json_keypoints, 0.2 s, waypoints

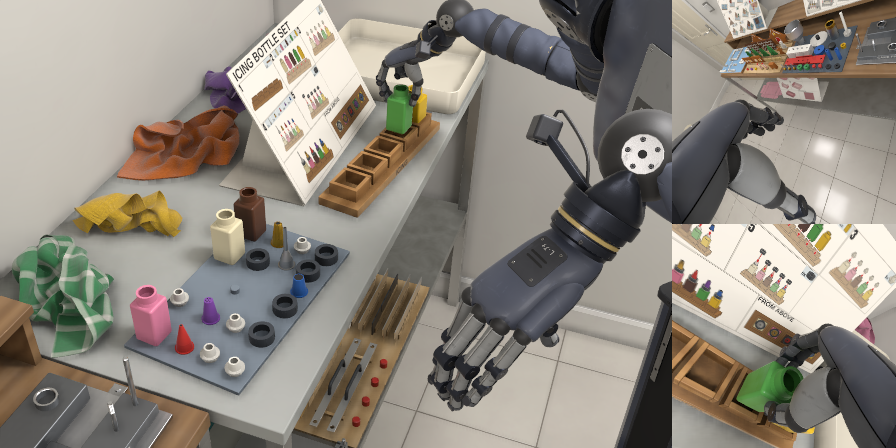R 65 -721 128, -2 -1 -100, 56 -83 0, 38, tips 14 18 124, 23 72 125, 6 72 125, -10 43 56, -22 42 51. L 498 201 437, 0 0 -100, -100 0 0, 96, tips 15 12 123, 21 -106 124, 4 -106 125, -13 -107 122, -28 -104 102. Camera 856 610 997, -34 -71 -62, -90 44 0
{"right": {"points": [67.5, -720.0, 248.5, 48.7, -697.0, 128.6, 81.4, -745.3, 128.4], "thumb": [14.1, 18.4, 124.5], "index": [23.3, 71.7, 125.0], "middle": [6.3, 71.8, 125.2], "ring": [-10.0, 42.7, 56.1], "little": [-21.8, 41.6, 50.9]}, "left": {"points": [498.1, 201.2, 556.8, 440.0, 201.3, 436.8, 556.0, 201.3, 436.8], "thumb": [15.1, 12.0, 123.1], "index": [21.1, -105.7, 124.2], "middle": [4.0, -106.2, 125.3], "ring": [-12.5, -106.9, 121.5], "little": [-28.1, -104.4, 102.2]}}

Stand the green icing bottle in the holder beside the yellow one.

{"right": {"points": [68.3, -718.1, 233.3, 52.6, -702.5, 113.4, 77.2, -738.3, 113.4], "thumb": [16.0, 36.4, 120.5], "index": [22.5, 63.5, 123.2], "middle": [6.0, 62.3, 122.2], "ring": [-10.5, 42.2, 56.6], "little": [-21.1, 40.8, 51.5]}, "left": {"points": [498.2, 201.4, 556.7, 440.2, 201.3, 436.7, 556.2, 201.5, 436.7]}}
